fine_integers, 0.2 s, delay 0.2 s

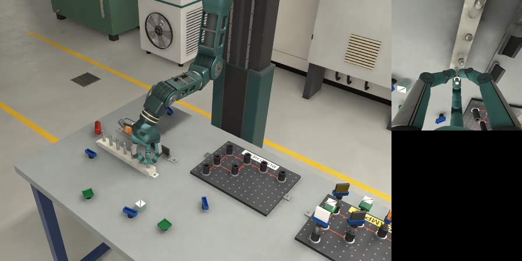R 465 21 907, 0 0 -100, -96 26 0, 6, tips 0 -12 152, 10 6 153, -10 6 153. Base. Camera 1156 784 1768, -63 -51 -59, -64 77 2
46480,2141,90654,19037,-24945,-20,642,0,-1155,15193,989,571,15269,-1002,578,15271,0,0,0

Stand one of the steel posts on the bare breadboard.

46446,2170,92707,19039,-24948,-16,1936,0,1092,13748,-1890,-1117,12892,1875,-1108,12894,-2,0,-1
